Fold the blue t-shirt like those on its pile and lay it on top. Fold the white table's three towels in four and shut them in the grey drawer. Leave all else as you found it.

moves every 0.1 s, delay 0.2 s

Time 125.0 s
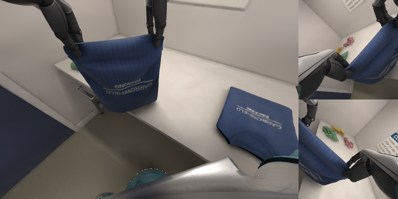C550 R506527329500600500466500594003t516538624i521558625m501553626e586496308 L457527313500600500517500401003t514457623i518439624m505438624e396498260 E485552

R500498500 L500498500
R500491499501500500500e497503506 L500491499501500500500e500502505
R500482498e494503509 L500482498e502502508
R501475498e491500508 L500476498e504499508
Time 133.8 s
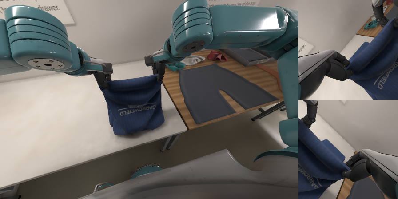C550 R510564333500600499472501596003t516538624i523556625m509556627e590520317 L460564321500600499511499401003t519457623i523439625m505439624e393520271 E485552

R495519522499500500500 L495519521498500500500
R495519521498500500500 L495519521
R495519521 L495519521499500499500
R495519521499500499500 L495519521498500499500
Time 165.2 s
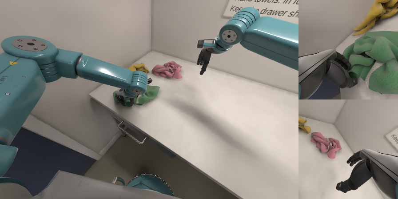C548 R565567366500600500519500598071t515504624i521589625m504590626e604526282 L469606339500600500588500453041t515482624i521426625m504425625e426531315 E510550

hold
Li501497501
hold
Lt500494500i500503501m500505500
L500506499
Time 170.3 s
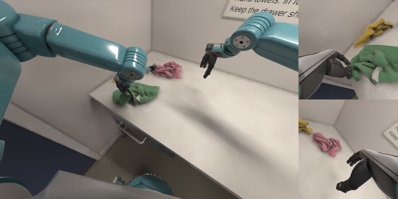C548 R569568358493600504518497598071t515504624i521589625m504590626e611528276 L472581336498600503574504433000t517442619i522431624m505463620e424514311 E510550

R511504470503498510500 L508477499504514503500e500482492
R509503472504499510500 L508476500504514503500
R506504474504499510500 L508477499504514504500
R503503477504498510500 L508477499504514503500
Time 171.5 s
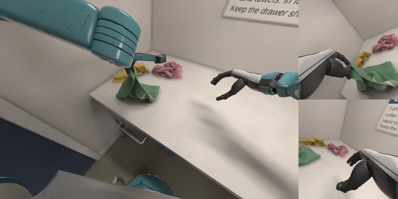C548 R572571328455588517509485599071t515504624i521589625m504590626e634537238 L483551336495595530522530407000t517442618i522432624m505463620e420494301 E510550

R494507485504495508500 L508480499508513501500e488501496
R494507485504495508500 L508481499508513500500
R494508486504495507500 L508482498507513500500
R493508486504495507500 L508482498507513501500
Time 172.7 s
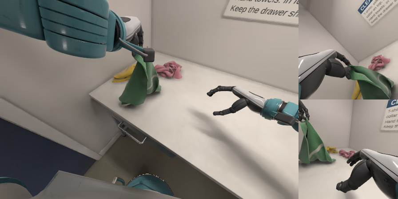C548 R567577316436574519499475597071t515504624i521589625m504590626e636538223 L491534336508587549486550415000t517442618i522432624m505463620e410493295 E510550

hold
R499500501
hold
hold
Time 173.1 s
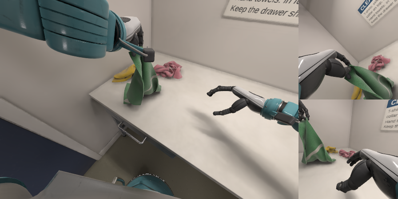C548 R566577316436574519499475597071t515504624i521589625m504590626e636538223 L490534336508587549486550415000t517442618i522432624m505463620e410493295 E510550

hold
hold
hold
R500499500501500500500
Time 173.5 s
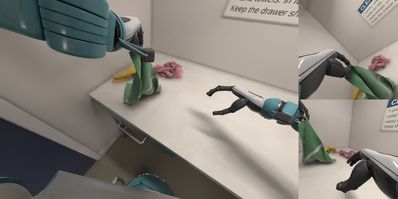C548 R566577316436574519499475597071t515504624i521589625m504590626e636539223 L490534336508587549486550415000t517442618i522432624m505463620e410493295 E510550

R500496499e500496499 L500496499e500502503
R500492499e499493498 L500491499e499505506
R500486499e499490498 L500486499e499503507
R500483500e499486499 L500483499e499500505
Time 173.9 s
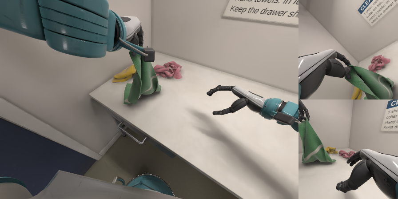C548 R566577316436574519499474596071t515504624i521589625m504590626e636539223 L491534336508587549486550415000t517442618i522432624m505463620e410494296 E510550

R500478500e499484498 L500478499e499497503
R500474500e499484498 L500475500501500500500e499496503
R500477499e498483498 L499476500e500493501
R500478500e498482498 L499478500e500490500
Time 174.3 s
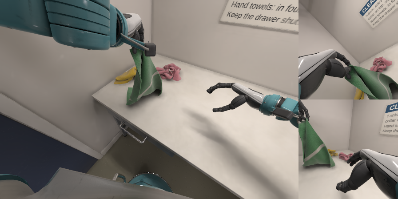C548 R567575319436574519499474596071t515504624i521589625m504590626e636541225 L491533338508587549486550415000t517442618i522432624m505463620e410501301 E510550

R500478500e498481499 L500478500e500488499
R500478500e498481499 L501478500e501488499
R500480500e498482499 L500480500e501488499
R500478500e498482498 L500478500e500488499
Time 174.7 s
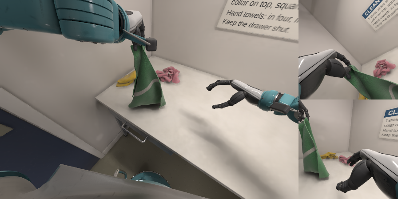C548 R567575323436574519499474597071t515504624i521589625m504590626e636542228 L492532342508586550486551415000t517442618i522432624m505463620e411507305 E510550

R500477500e498481498 L500477500e501487499
R500477500e498480499 L500477500e501486499
R500478500e498480499 L500478500e501486498
R500479500e498481499 L500479500e501486499
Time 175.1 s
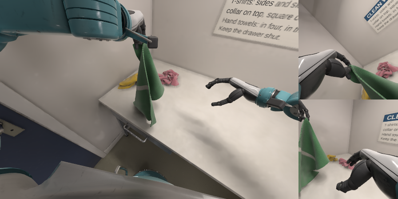C548 R568575326436574519499474596071t515504624i521589625m504590626e636544231 L492533346508586550486551415000t517442618i522432624m505463620e412511308 E510550

R500478500e498481499 L500477500e501486499
R500477500e498480499 L500476500e502486499
R500477500e498480499 L500478500e502486499
R500477500e498481499 L500478500e502486499
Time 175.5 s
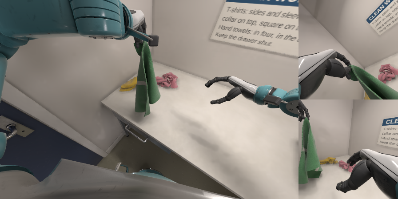C548 R568575329436574519499474597071t515504624i521589625m504590626e636546233 L493533348508586550486551415000t517442618i522432624m505463620e412515310 E510550

R501477500e498481499 L500477501e502486499
R501477501e498481499 L500477501e502487500
R500479501e498481500 L500479500e502487500
R500478500e498481499 L500478500e503488500
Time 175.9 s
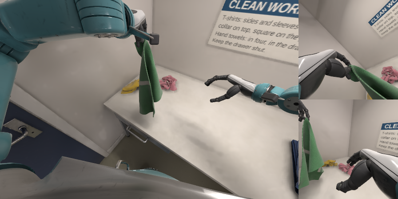C548 R569576331436574519499474597071t515504624i521589625m504590626e635548235 L493533351508586550486551415000t517442618i522432624m505463620e413519312 E510550

R500477500e498482499 L500477500499500500500e504489501
R500479500e498483500 L500479501e504490501
R500483500e498485500 L501483501e504493501
R500488500e498488499 L500488500e504498501
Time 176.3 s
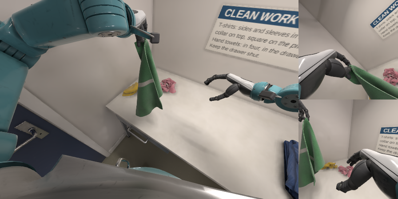C548 R569576334436574519499474596071t515504624i521589625m504590626e635550237 L493534353508587549486550414000t517442618i522432624m505463620e415524314 E510550

R500492501e498494500 L500492500e504504502
Re499500500 Le504507502
hold
hold
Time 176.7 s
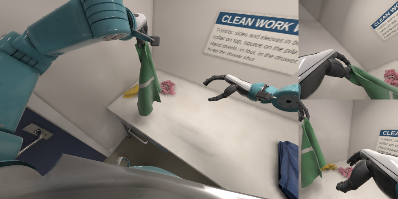C548 R569578335436574519499474597071t515504624i521589625m504590626e634551238 L494536354508587549486550414000t517442618i522432624m505463620e416529316 E510550

L500499500
hold
hold
hold
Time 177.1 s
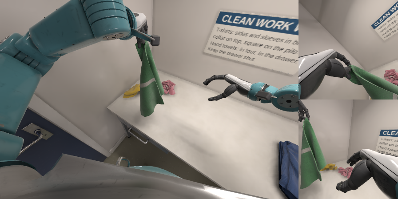C548 R569578335436574519499474597071t515504624i521589625m504590626e634551238 L494535354508587549486550414000t517442618i522432624m505463620e417530316 E510550

hold
hold
hold
hold
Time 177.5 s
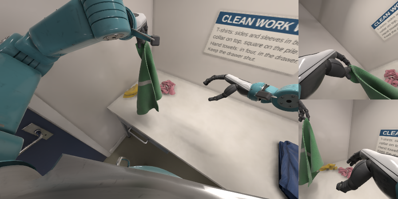C548 R569578335436574519499474597071t515504624i521589625m504590626e634551238 L494536354508587549486550414000t517442618i522432624m505463620e417530316 E510550

hold
hold
hold
hold
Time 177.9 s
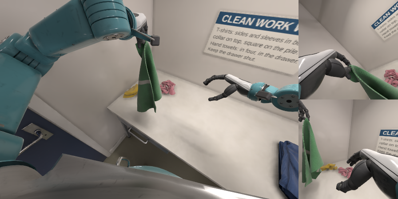C548 R569578335436574519499474597071t515504624i521589625m504590626e634551238 L494535354508587549486550414000t517442618i522432624m505463620e417530316 E510550

hold
hold
hold
hold
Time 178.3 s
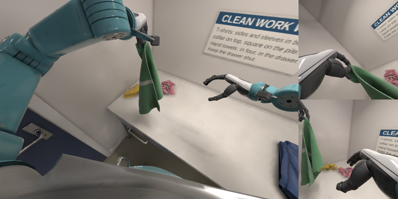C548 R569578335436574519499474596071t515504624i521589625m504590626e634551238 L494535354508587549486550414000t517442618i522432624m505463620e417530316 E510550

hold
hold
hold
hold
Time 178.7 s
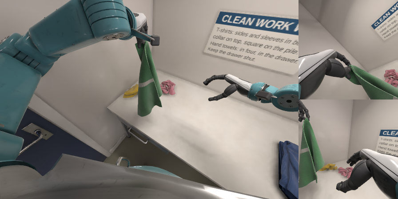C548 R569578335436574519499474596071t515504624i521589625m504590626e634551238 L494535354508587549486550414000t517442618i522432624m505463620e417530316 E510550

hold
hold
hold
hold
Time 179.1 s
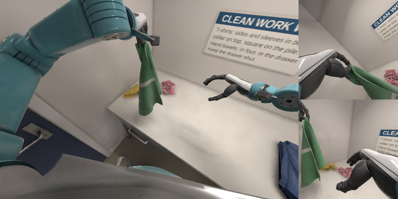C548 R569578335436574519499474597071t515504624i521589625m504590626e634551238 L494535354508587549486550414000t517442618i522432624m505463620e417530316 E510550

hold
hold
hold
hold
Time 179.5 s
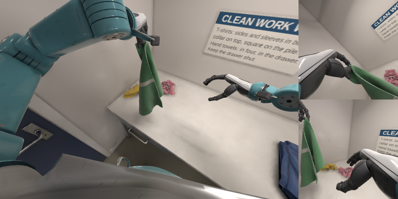C548 R569578335436574519499474596071t515504624i521589625m504590626e634551238 L494535354508587549486550414000t517442618i522432624m505463620e417530316 E510550

hold
hold
hold
hold
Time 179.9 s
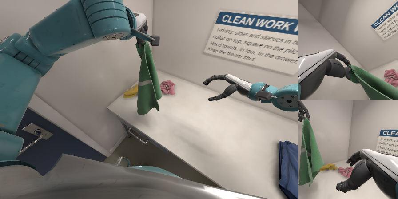C548 R569578335436574519499474596071t515504624i521589625m504590626e634551238 L494535354508587549486550414000t517442618i522432624m505463620e417530316 E510550

hold
hold
hold
hold
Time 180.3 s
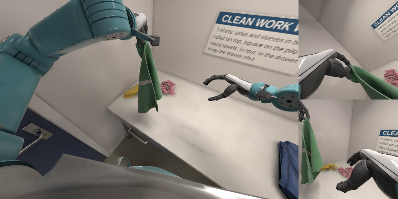C548 R569578335436574519499474596071t515504624i521589625m504590626e634551238 L494535354508587549486550414000t517442618i522432624m505463620e417530316 E510550

hold
hold
hold
hold
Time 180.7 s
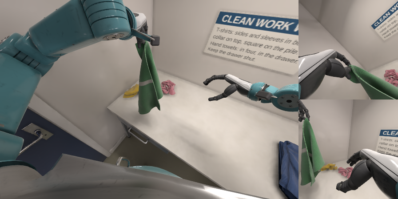C548 R569578335436574519499474596071t515504624i521589625m504590626e634551238 L494535354508587549486550414000t517442618i522432624m505463620e417530316 E510550

hold
hold
hold
hold
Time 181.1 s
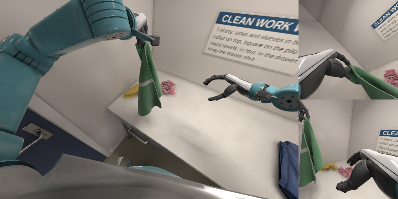C548 R569578335436574519499474596071t515504624i521589625m504590626e634551238 L494535354508587549486550414000t517442618i522432624m505463620e417530316 E510550

hold
hold
hold
hold
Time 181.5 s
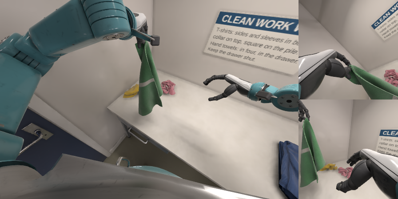C548 R569578335436574519499474596071t515504624i521589625m504590626e634551238 L494535354508587549486550414000t517442618i522432624m505463620e417530316 E510550

hold
hold
hold
hold
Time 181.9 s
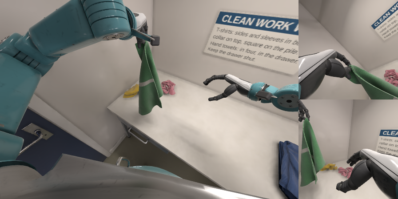C548 R569578335436574519499474596071t515504624i521589625m504590626e634551238 L494535354508587549486550414000t517442618i522432624m505463620e417530316 E510550

hold
hold
hold
hold
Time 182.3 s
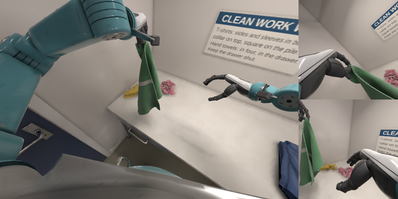C548 R569578335436574519499474596071t515504624i521589625m504590626e634551238 L494535354508587549486550414000t517442618i522432624m505463620e417530316 E510550

hold
hold
hold
hold
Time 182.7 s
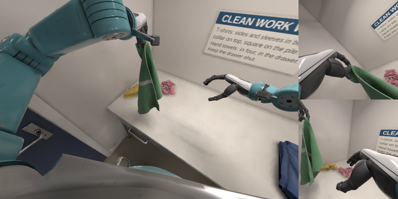C548 R569578335436574519499474596071t515504624i521589625m504590626e634551238 L494535354508587549486550414000t517442618i522432624m505463620e417530316 E510550

hold
hold
hold
hold
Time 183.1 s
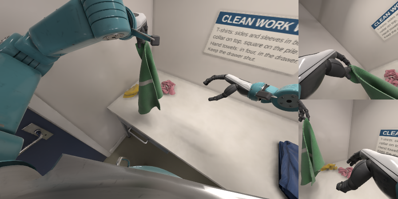C548 R569578335436574519499474596071t515504624i521589625m504590626e634551238 L494535354508587549486550414000t517442618i522432624m505463620e417530316 E510550

hold
hold
hold
hold
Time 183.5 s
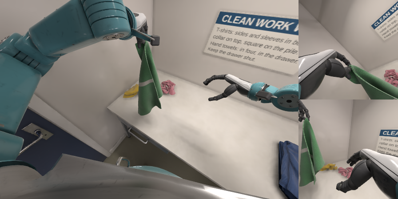C548 R569578335436574519499474596071t515504624i521589625m504590626e634551238 L494535354508587549486550414000t517442618i522432624m505463620e417530316 E510550

hold
hold
hold
hold
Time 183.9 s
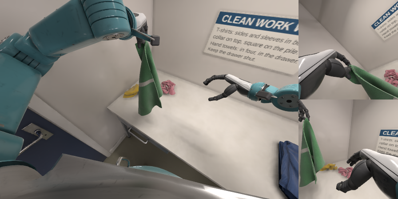C548 R569578335436574519499474596071t515504624i521589625m504590626e634551238 L494535354508587549486550414000t517442618i522432624m505463620e417530316 E510550

B500500499
B497494492
B491483478
R503500498 B485471461
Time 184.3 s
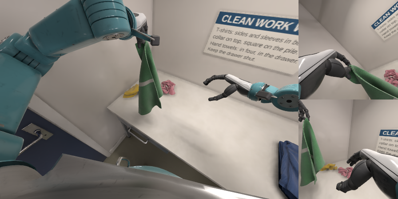C548 R569578335436574519499474597071t515504624i521589625m504590626e634551238 L494535354508587549486550414000t517442618i522432624m505463620e417530315 E510550

B479461448
B475454439
B473451434
B472451433
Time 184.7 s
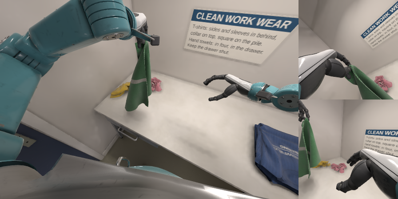C548 R569578335436574519499474597071t515504624i521589625m504590626e631551242 L494536354508587549486550414000t517442618i522432624m505463620e412530315 E510550

B473453436
B477458443
B482467454
Li498519494 B488477468
